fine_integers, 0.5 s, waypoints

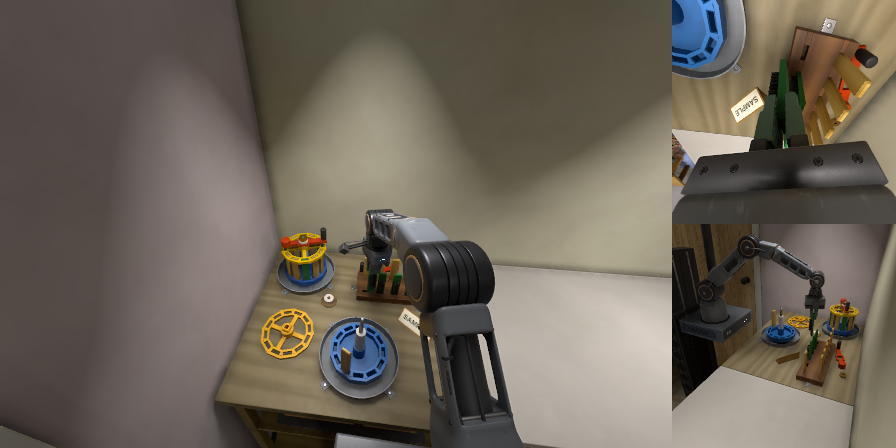R 590 124 190, 0 0 -100, 92 38 0, 8. Base. Camera 27 177 769, 80 10 -59, 12 -99 0
59018,12428,19041,-17458,-26105,-50,801,0,0,0

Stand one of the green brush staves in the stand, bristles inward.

52590,10014,19075,-8954,-30146,-21,0,2,0,3
